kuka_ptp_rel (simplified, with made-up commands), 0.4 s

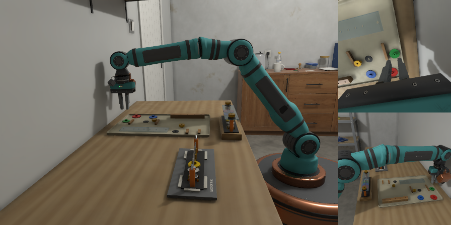R joints 5 32 64 0 84 102, 966 -73 881, 0 0 -100, 96 -28 0, 18. Camera 871 1058 1160, -10 -96 -27, -99 12 -5

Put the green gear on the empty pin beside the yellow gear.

PTP_REL {A1 -0.02, A2 0.45, A3 4.12, A4 0.00, A5 -4.59, A6 0.03}
